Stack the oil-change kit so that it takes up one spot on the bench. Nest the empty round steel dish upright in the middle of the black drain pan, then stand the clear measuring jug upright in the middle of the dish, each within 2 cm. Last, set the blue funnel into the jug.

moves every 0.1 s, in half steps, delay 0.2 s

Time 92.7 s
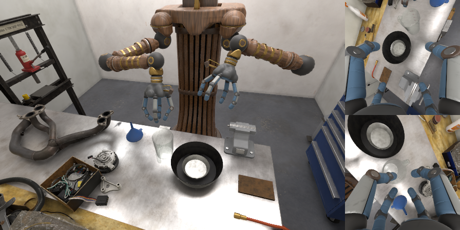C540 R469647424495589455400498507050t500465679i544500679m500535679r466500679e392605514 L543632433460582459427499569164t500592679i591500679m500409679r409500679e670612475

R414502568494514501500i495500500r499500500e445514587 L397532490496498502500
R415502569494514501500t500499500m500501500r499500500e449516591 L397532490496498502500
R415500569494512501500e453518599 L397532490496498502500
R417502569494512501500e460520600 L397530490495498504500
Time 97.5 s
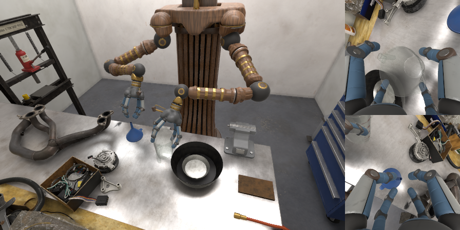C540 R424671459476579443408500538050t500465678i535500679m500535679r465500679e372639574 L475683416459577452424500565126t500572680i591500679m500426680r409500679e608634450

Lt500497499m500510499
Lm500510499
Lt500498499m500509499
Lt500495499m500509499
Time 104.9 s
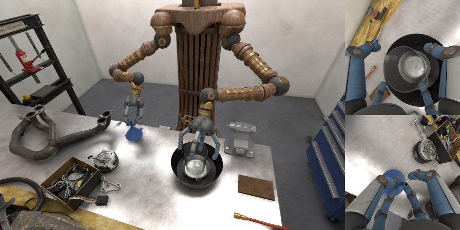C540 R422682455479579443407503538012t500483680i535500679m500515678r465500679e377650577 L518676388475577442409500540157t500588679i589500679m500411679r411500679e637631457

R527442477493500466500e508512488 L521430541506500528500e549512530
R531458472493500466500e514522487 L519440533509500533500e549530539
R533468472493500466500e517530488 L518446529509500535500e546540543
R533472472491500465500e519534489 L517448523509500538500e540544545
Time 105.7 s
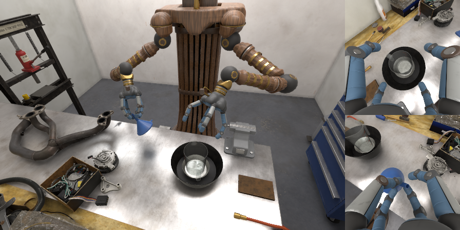C540 R435661444517574434421550535011t500486678i535500679m500517680r465500679e381656574 L525648403446567449416462538158t500588679i589500679m500411679r411500679e655637470

R536476473492500464500e529538487 L511446504508500536500e509544533
R534476473491500465500e531538486 L506450504509500538500e502548532
R534478473491500465500 L501458506509500538500e494554529
R533478472491500467500 L493466508506500537500e482560528
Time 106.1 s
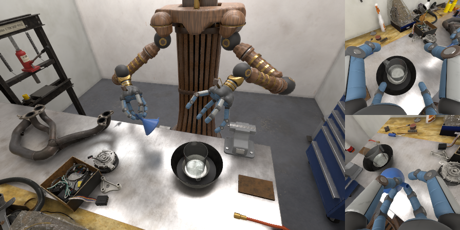C540 R443655437535563430437571532011t500486678i535500679m500517680r465500679e386664571 L527635404430553452429438534158t500588679i589500679m500411679r411500679e659646479

R536478473491500467500 L482474508506500537500e473564528
R535478471492500464500 L472486511508500536500e462570528
R536478473492500464500 L466496511508500536500e454576530
R536478473491502465500 L457504513506500537500e449578532
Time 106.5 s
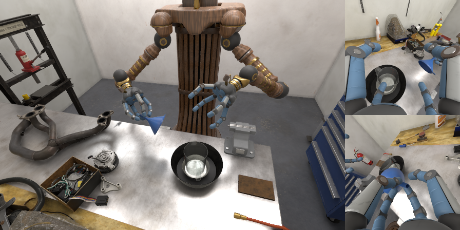C540 R451650430549547427457586527011t500486678i535500679m500517680r465500679e393672567 L525627406418535455450419529158t500588679i589500679m500411679r411500679e657659485

R536476473491502465500 L455508512507500534500
R536478473491500465500 L461510511505500526500
R536478473491500465500 L474508510503498516500
R536478473491500467500 L487504506500498509500
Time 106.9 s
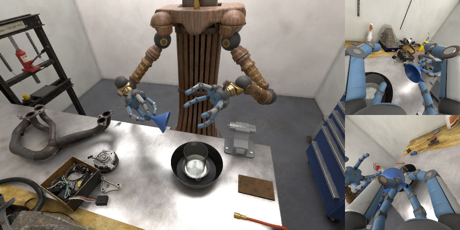C540 R459645423559528425482596522011t500486678i535500679m500517680r465500679e402680564 L516626408411515457473407524158t500588679i589500679m500411679r411500679e646675492

R539478474491500467500
R536480473493502466500e544524485
R533480476492502468500
R523484483494502477500
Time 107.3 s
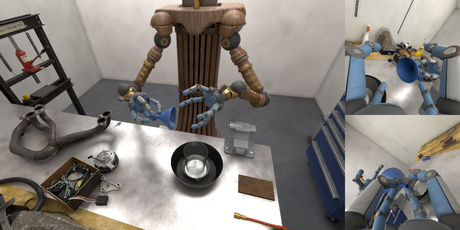C540 R467639416564507424508598516011t500486678i535500679m500517680r465500679e413687559 L512627409410508456481404522158t500588679i589500679m500411679r411500679e641681495

R517490490497500484500
R507494497498500490500
hold
hold
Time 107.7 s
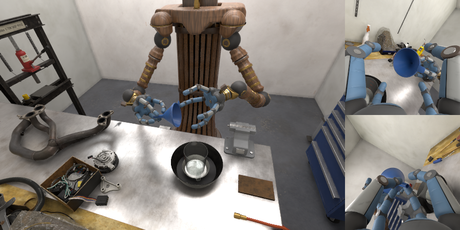C540 R472636412564493424526596512011t500486678i535500679m500517680r465500679e419691557 L513627409410508456481404522158t500588679i589500679m500411679r411500679e641681496

hold
hold
hold
L499498503
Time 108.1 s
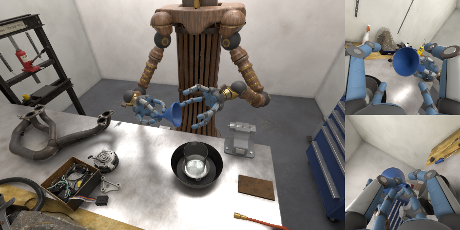C540 R472636411564491423528595512011t500486678i535500679m500517680r465500679e421691557 L513627409410508456481404522158t500588679i589500679m500411679r411500679e641681496

hold
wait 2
L481500498501504497500
L461500491501508497500
L449502488501508497500e487470451
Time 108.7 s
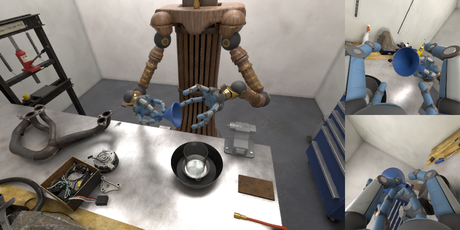C540 R472636411564491423527595512011t500486678i535500679m500517680r465500679e421691557 L513627409410508456481404522158t500588679i589500679m500411679r411500679e641681495

L445504486500506496500
L453504488501504497500
L464502492
L481500498
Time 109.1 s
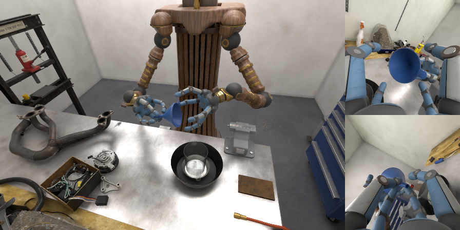C540 R472636411564491423527595512011t500486678i535500679m500517680r465500679e420692557 L502628406408511461479405523158t500588679i589500679m500411679r411500679e638675486

L496498502
hold
hold
Lt500488501m500510501
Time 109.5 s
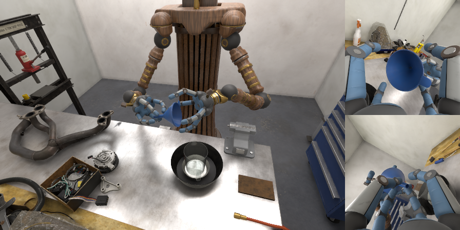C540 R472636412564491423527595512011t500486678i535500679m500517680r465500679e420692557 L497629404408511462479405522158t500588679i589500679m500411679r411500679e635674483

Lt500485502
Lt500485501m500510501
Lt500487500m500510500
Lt500491499m500510500
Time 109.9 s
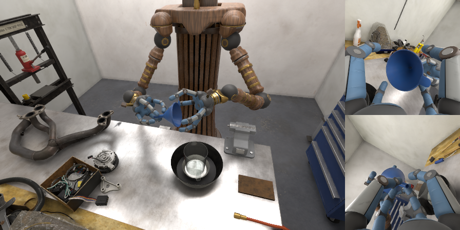C540 R472636411564491423527595512011t500486678i535500679m500517680r465500679e420692557 L497629404408511462479405522141t500578680i589500679m500418679r411500679e635674483

Lt500493499m500510500
Lt500495499m500510500
Lt500497499m500509499
Lt500497499m501510499
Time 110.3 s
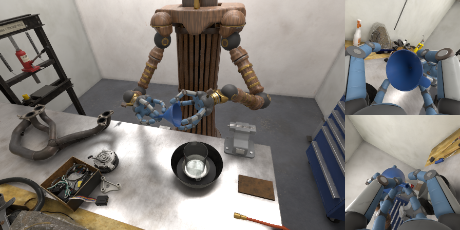C540 R472636411564491423527595512011t500486678i535500679m500517680r465500679e420692557 L497629404408511462479405522116t500565680i589500679m500430680r411500679e635674483

Lt500494498m501510499
Lt500492498m501510499
Lt500491498m500510499
Rt500493499m500505500 Lt500490498
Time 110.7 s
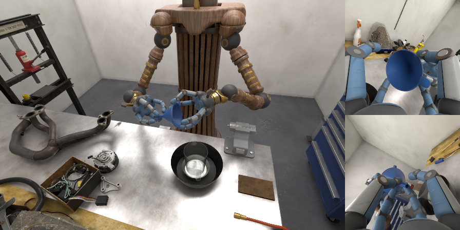C540 R472636411564491423527595512011t500486678i535500679m500517680r465500679e420692557 L497629404408511462479405522110t500564679i589500679m500434679r411500679e635674483

hold
Rt500493499m500505500
Rt500493499m500505500
Rt500491500m500505500
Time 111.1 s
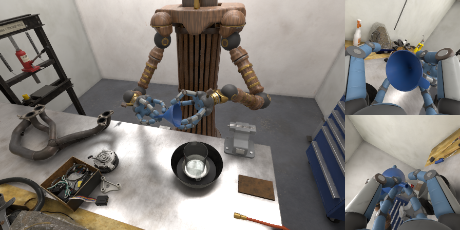C540 R472636411564491423527595512019t500481677i535500679m500520679r465500679e420692557 L497629404408511462479405522108t500561678i589500679m500434680r411500679e635674483

Rt500488502m500505500
Rm500505500
Rm500505500
Rm500505500
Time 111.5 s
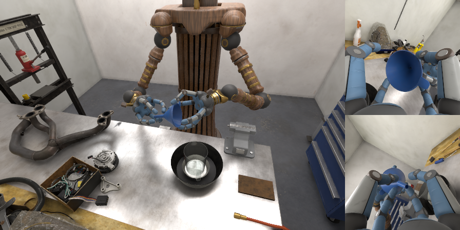C540 R472636411564491423528595512036t500470677i535500679m500526679r465500679e420692557 L497629404408511462479405522108t500561678i589500679m500434680r411500679e635674483

Rm500506500
hold
hold
hold
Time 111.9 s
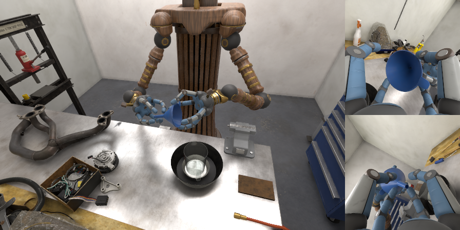C540 R472636411564491423528595512046t500466678i535500679m500532679r465500679e420692557 L497629404408511462479405522108t500561678i589500679m500434680r411500679e635674483

R480504509t500494501i505500500m500506500r494500501 L519492498498500496500
R459508516499500503500t500488501i511500500m500512500r489500501 L538488491498500490500e531470490
R446506522500500513500t500484500i516500500m500516500r485500500 L548488489495500480500e544450480
R443502528501498526500t500483500i518500500m500518500r483500500 L548490489492500473500e544438471
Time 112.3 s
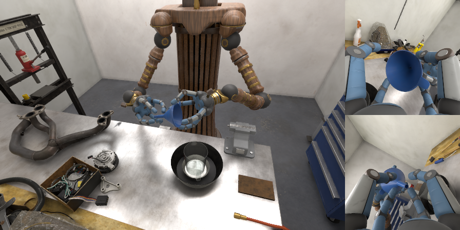C540 R471636412564491423527595512052t500464679i536500679m500536679r464500679e421692558 L499629404408512462478405523108t500561678i589500679m500434680r411500679e636674483

R452496529502498532500t500483500i518500500m500518500r482500500 L537494490492500468500e537432466
R465492525501498537500t500483500i518500500m500518500r482500500 L527498492491498465500e529426463
R474490521502498539500t500483500i518500500m500518500r482500500 L519500494491498465500e522426461
R481488520502498539500t500483500i518500500m500518500r482500500 L518502496491500465500e518426463
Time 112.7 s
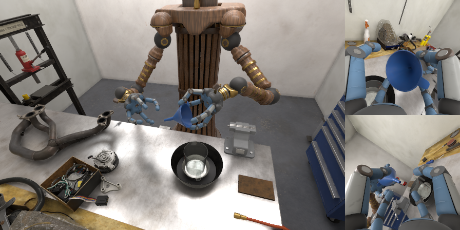C540 R459637417565502424511599512094t500443679i556500679m500556679r444500679e413688562 L509627401412526461461412527108t500561678i589500679m501433680r411500679e645662478

R483488521501498537500t500484499i518500499m500518499r482500499 L516502497491500465500e512426464
R483486521501498537500 L514502496491498465500e508424464
R483486521501498537500t500495500 L512504497492498464500
R483486521501498537500i502500500m500502500e447438494 L512506497492500464500
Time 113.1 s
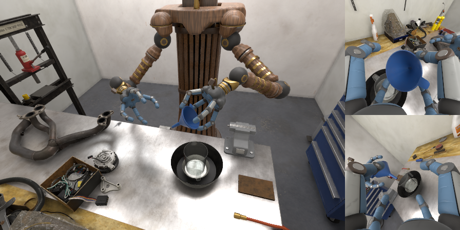C540 R454636422562521425483598513138t500420679i578500679m500578679r422500679e401678562 L513629399422545457439428534108t500561678i589500679m501433680r411500679e650646471

R483488521503500536500 L512506497491500465500
R483488521503498536500 L512506497491498465500
R486488522501498537500 L510508498491498467500e484430470
R485488520502498539500 L510512498491498467500
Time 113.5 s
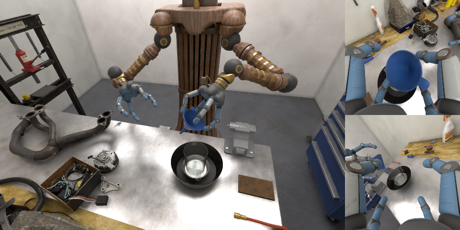C540 R450634426554539425456589515150t500415679i585500679m500585679r416500679e389665562 L516631397437561453423449538108t500561678i589500679m501433680r411500679e650630464

R485488520502498539500 L512516497491498465500
R485486520501498537500e466434493 L509522496491500465500
R485488520501498537500e469434494 L506540495491500467500
R486488522501498537500e474436490 L504556494493498470500
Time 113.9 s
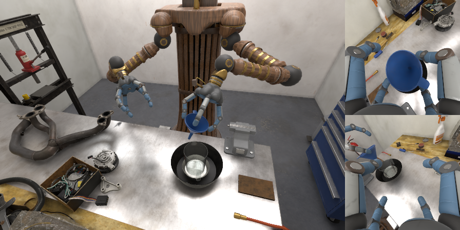C540 R446633430541555427432572515150t500415679i585500679m500585679r416500679e381652561 L519635396455572447412474540108t500561678i589500679m501433680r411500679e647616458

R488490521501500537500e475438489 L499574494495498478500e470504487
R487488519501500537500e480436489 L497584493495500485500e473522488
R487488519502498534500e483438488 L496584486498500490500e478532495
R489490518502498532500e486444489 L494576481498500495500e479534497
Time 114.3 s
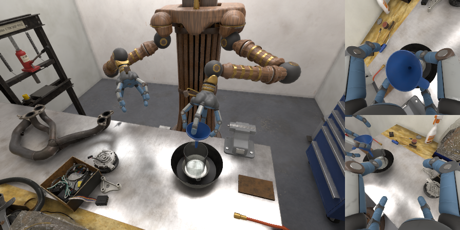C540 R442631434525565428415550515150t500415679i585500679m500585679r416500679e375638560 L520647394471576442409496540108t500561678i589500679m501433680r411500679e641612455

R491492515501500526500 L492564482e481534498
R494494511501500517500 L493552484500500500500e484530499
R499496507502500508500 L496538486
L498528490
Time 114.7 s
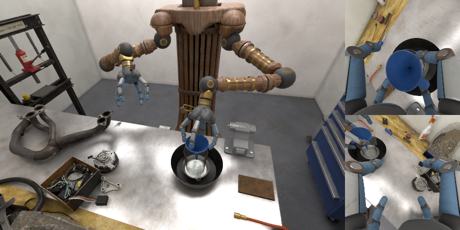C540 R438629438509570429405528515150t500415679i585500679m500585679r416500679e371626559 L518665390476577441409502540108t500561678i589500679m500434680r411500679e637619454

L498512496
hold
hold
hold
